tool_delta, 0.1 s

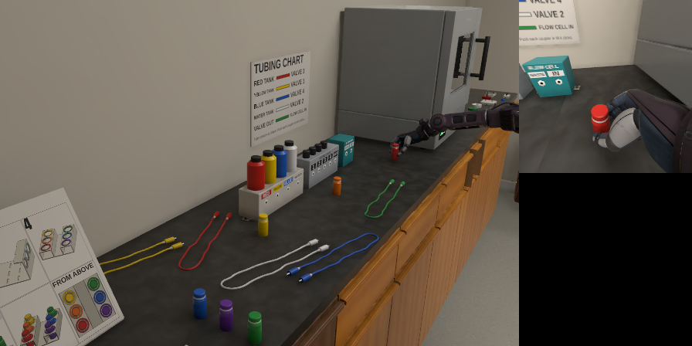R 549 613 1889, -56 76 -34, -50 3 87, 21, tips 13 22 104, 20 55 105, 5 56 105, -9 36 47, -18 35 43. Base. Camera 653, 0 35 94, 100 -1 0

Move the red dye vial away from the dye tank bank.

R494505498495505505485t501519494i499490497m500491496r500500500l501499501 B500500500
